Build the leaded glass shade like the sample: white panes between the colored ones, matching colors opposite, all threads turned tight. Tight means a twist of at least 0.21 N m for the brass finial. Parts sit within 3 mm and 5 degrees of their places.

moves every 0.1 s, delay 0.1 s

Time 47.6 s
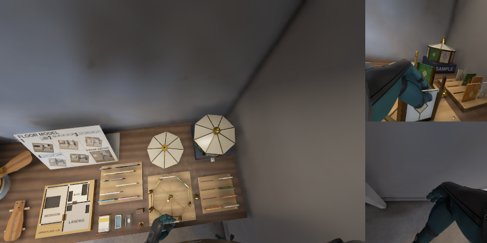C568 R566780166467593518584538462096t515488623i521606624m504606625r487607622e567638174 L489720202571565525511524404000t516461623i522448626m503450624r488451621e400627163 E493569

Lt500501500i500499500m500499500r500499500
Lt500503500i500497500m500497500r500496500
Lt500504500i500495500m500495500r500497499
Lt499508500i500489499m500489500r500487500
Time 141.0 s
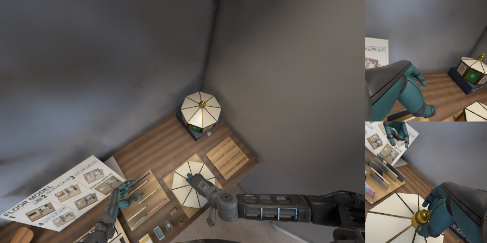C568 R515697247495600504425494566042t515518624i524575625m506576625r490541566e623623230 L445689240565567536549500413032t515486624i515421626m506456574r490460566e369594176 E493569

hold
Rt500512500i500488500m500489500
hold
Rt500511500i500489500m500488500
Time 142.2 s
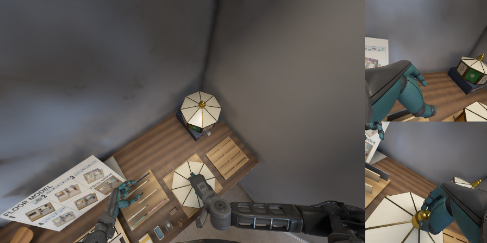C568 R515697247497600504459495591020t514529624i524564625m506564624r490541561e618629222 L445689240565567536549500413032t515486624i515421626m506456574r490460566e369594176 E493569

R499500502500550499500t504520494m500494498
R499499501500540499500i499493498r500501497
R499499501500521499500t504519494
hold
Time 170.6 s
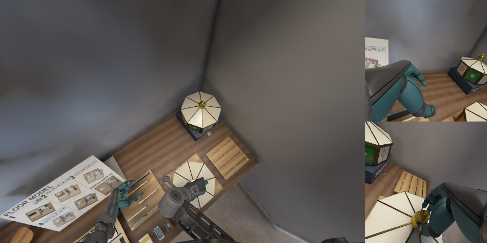C568 R516698246505600503593494535041t514518624i524574625m506574625r490540563e562642183 L445689240565567536549500413032t515486624i515421626m506456574r490460566e369594176 E493569

R500500501499486501500m500501500
R501501502499464501500
R502501501500448501500e566500514
R502500500501442501500
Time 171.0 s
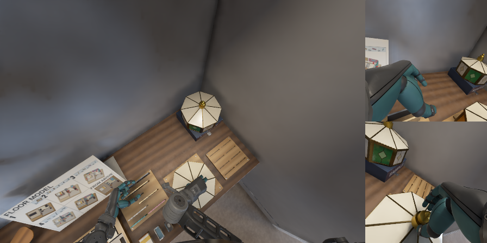C568 R516698247504600503578495563042t515518624i524575625m506575625r490540566e570643183 L445689240565567536549500413032t515486624i515421626m506456574r490460566e369594176 E493569

R500500500501441501500
R500500500500441500500t500501500m500499500
R500500501500441501500t500512500i499489500m500489500e568480545
R500500501500442501500
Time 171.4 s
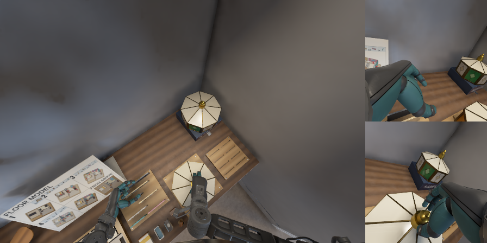C568 R516698247501600505507495600041t515518624i524575625m506575625r490540566e598639194 L445689240565567536548500413032t515486624i515421626m506456575r490460566e369594176 E493569

R501500501500442501500t500511500i500489500m500489500
R499500501500442502500t500501500i500501500m500500499
R500499502500470502500t501507498i500499499m500500499r500500498
R500499501500514501500t501515495i499496498m500496498r500500497
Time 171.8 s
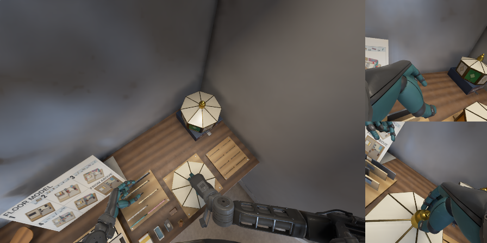C568 R516698247497600504434495575024t515526625i524566625m506565625r490540566e620628216 L445689240565567536549500413032t515486624i515421626m506456574r490460566e369594176 E493569

R497500498499546501500t501519494i499493498m499494498
R497499500500558500500t502514495i499494498m499496498r500500497
R498498502500560500500t505514495i499493498m500496498r500500497
R498498502500561499500t506514495
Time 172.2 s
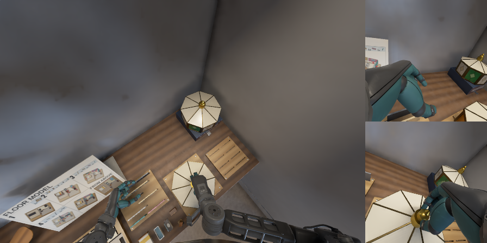C568 R516698247499600504487495599018t512530623i524565624m506562623r490540562e611634204 L445689240565567536549500413032t515486624i515421626m506456575r490460566e369594176 E493569

R498498502500560499500t507518495i499491498m500494499r500500497
R498498502500560499500t506517496
R498498503501560499500t503508498i499496499m500498499r500500499e424507477
R498498503500560499500t500500499i500501500m500501500r500500502
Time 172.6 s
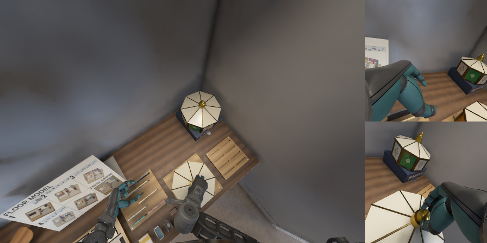C568 R516698246502600503564496577018t513530623i524564625m506561624r490540559e584642187 L445689240565567536549500413032t515486624i515421626m506456574r490460566e369594176 E493569

R499498502500532499500t500498500i500503500m500503500r500500502
R500499502501488500500t501496500i500505500m500505500
R502500501501454500500t502492500i500509500m500509499r500500502e558501515
R502500501501443500500t503490500m500511500r500500503
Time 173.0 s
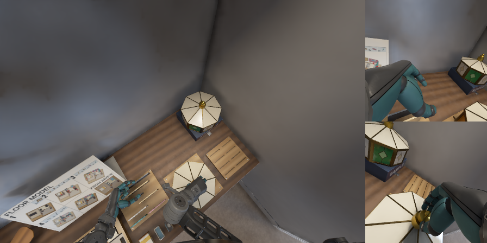C568 R516698247503600503578496563026t512526623i524568625m506566624r490540561e570642183 L445689240565567536549500413032t515486624i515421626m506456574r490460566e369594176 E493569

R500499501501441500500t502493501m500508501r500500504
R500500500500441501500t502500501i500501501m500502502r500500504
R500500500500441501500t501513501i500490501m500490501
R500500501500442501500
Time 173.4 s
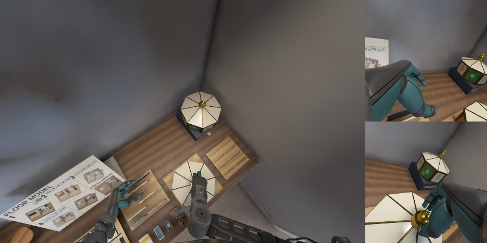C568 R516698247500600505507495600040t515519624i524574625m506575625r490540565e598639194 L445689240565567536548500413032t515486624i515421626m506456575r490460566e369594176 E493569

R500500501500442501500t500505500i500494500m500495500
R500501502500442501500t500505498i500499499m500499499r500500499
R501500503500470501500t500511496i499497498m500498498r500500497
R500499502500514501500t501519494i499493498m500493497
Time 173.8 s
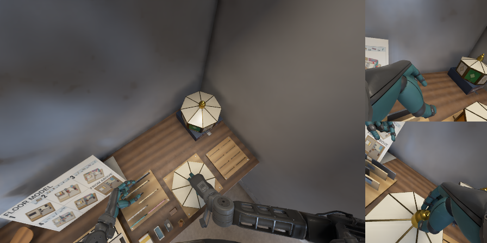C568 R516698247497600504434495575024t516528624i524566625m506567625r490540566e620629215 L445689240565567536549500413032t515486624i515421626m506456574r490460566e369594176 E493569

R497499499499547501500t501519494i499493498r500500497
R497499500500558501500t503518494i499491497m500494498r500500497
R498498502500560500500t506518494i499490497m500494498
R498498502500560499500r500500497
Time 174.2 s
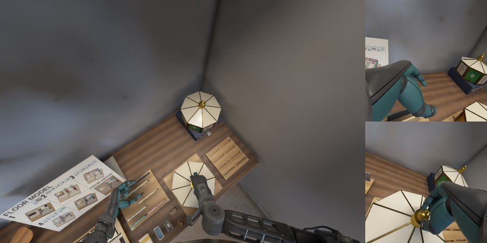C568 R516698247499600505487495599018t512531623i524565624m506562623r490540561e611634203 L445689240565567536549500413032t515486624i515421626m506456574r490460566e369594176 E493569

R498498502500561499500t507519495r500500497e427519462
R498498502501561499500t507518495i498492498
R498498503500560499500t503509498i499496499m500498499r500501500
R498498503500560499500t500500499i500501500m500501500r500500502
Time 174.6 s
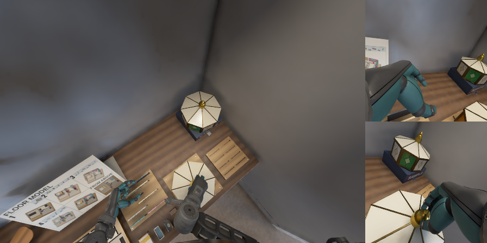C568 R516698246502600503564496576018t513530624i524564625m506562623r490540558e584642187 L445689240565567536549500413032t515486624i515421626m506456574r490460566e369594176 E493569

R499499503500532499500t500498500i501502500m500503500e460501495
R500499502501488499500t501496500i500505500m500504500
R502499502501454500500t502490500i500510500m500509500r500500502
R502500501501443500500t503489500i500508500m500511501r500500504
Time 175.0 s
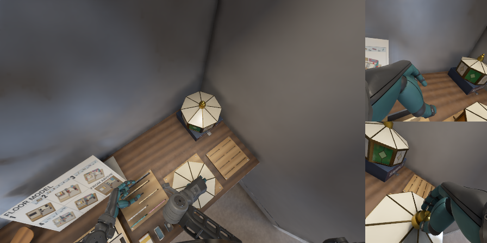C568 R516698247504600503578495562026t512526624i524568625m506566623r490540560e570642183 L445689240565567536549500413032t515486624i515421626m506456574r490460566e369594176 E493569

R500500501500441501500m500508501r500500504e575491530
R500500500500441501500t502500501i500500501m500501502r500500504
R501500501500441501500t501513501i499490501m500490501
R500501500500441501500i499489500m500489500
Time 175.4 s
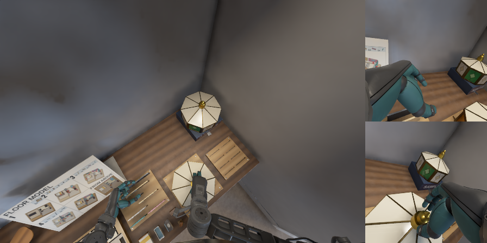C568 R516698247500600505508495600041t515518624i524574625m506574625r490540565e598639194 L445689240565567536548500413032t515486624i515421626m506456574r490460566e369594176 E493569

R500500501500441501500t500503500i500498500m500499500
R500500502500441502500t500507498i500497499m500497499r500500499
R501500503500456502500t501514496i499495499m500495498r500500497
R501500502500478501500t502521493i499490497m500489496
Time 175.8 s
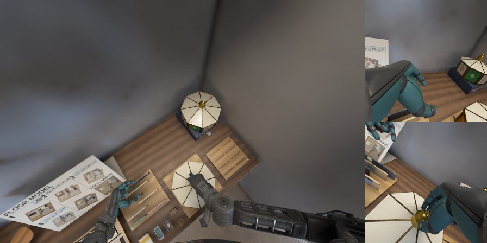C568 R516698247497600504433495574024t515527624i524566625m506567625r490540565e620628215 L445689240565567536549500413032t515486624i515421626m506456574r490460566e369594176 E493569

Rr500500497
Rt501519494i499489497m500493498r500500497
hold
R497499501500515501500r500500497
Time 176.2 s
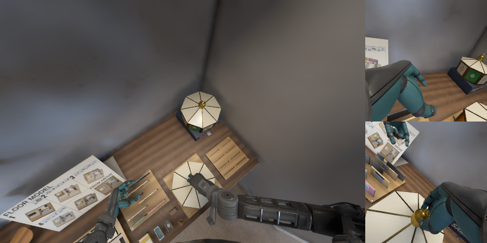C568 R516698247496600503425495566018t515530624i524565625m507562624r490540561e623625221 L445689240565567536549500413032t515486624i515421626m506456574r490460566e369594176 E493569

R496499501499536501500m499494498r500500497
R496498500499553500500
R496498500500559500500t506520493r500501498
R496497501500560499500
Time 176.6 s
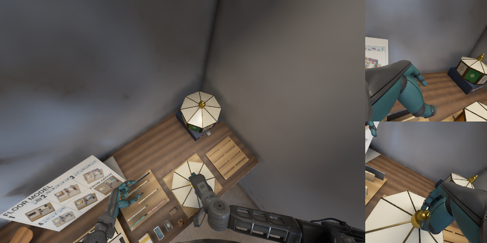C568 R516698247498600504467496594018t512530624i524563625m506562624r490540558e616631209 L445689240565567536549500413032t515486624i515421626m506456575r490460566e369594176 E493569

R497497501500560499500
R497497501500560499500t508520493r499501499
R497497501500560499500t508519494i499492497
R497497502500560499500t503509498i499496499m500497499e422507476
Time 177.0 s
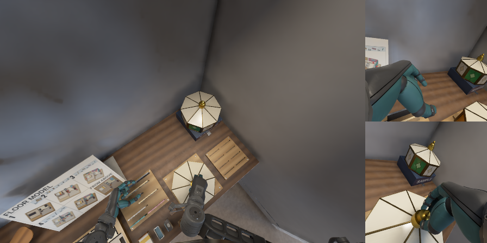C568 R516698247501600504547496588018t513530624i524564625m506562624r490542557e591641189 L445689240565567536549500413032t515486624i515421626m506456574r490460566e369594176 E493569

R497498502500560499500t499500500i500499500m500501500r501499501e425503488
R497497502500532500500t499497500i500502500m500502500e463503501
R498498501500488500500t500496500i500504500m500504500
R501499500501454500500t501489500i500510499m500509499r500499503
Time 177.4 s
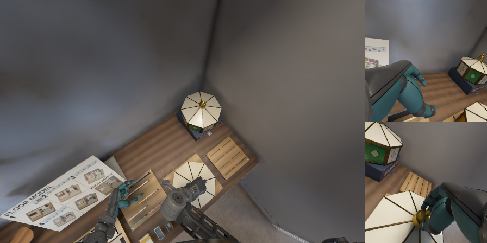C568 R515698247503600502587496549023t511528624i524566625m506567625r490541558e566643183 L445689240565567536549500413032t515486624i515421626m506456574r490460566e369594176 E493569

R501500500501443500500t502490500i500510500m501510499r500499505e573496523
R500500500501441501500t503493500i500507500m501509500r500499506
R501500501501441501500t503501501i500500501m501501501r500500506
R501500500500441501500t502513501i500489501m500489501
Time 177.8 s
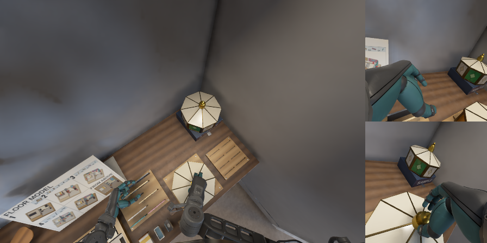C568 R515698247501600505527495596043t514518624i524576625m506576625r491540563e591641192 L445689240565567536548500413032t515486624i515421626m506456574r490460566e369594176 E493569

R501500501500442501500i500488500
R500501501500442501500t500506500i500493500m500489500
R500501501501442502500t500500499i500495499
R501500503501470502500t499507498i499496499m500498499
